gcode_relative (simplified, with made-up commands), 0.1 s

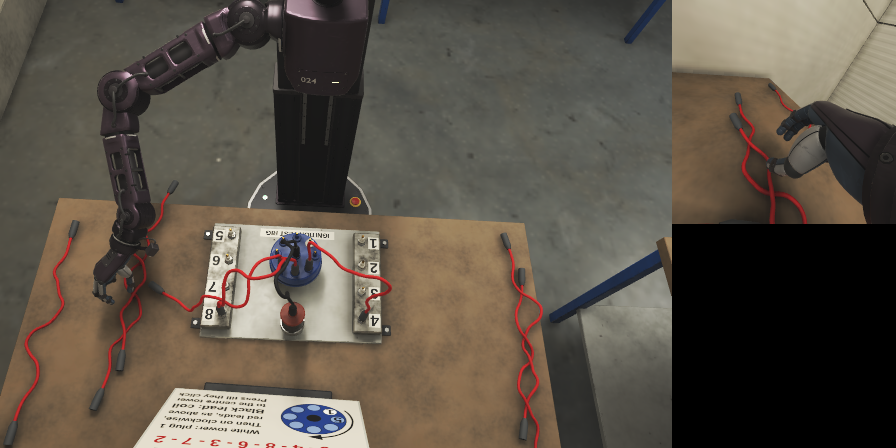R 563 -446 911, 41 11 -91, 59 -79 17, 33, tips 13 17 104, 20 62 105, 6 63 105, -8 34 56, -18 33 50. Base. Camera 925 -34 2069, -44 7 -90, -1 100 8

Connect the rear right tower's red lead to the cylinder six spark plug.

G91 G1 X-0.8 Y3.5 Z0.3 A-2.5 B3.1 C0.7 S33.6
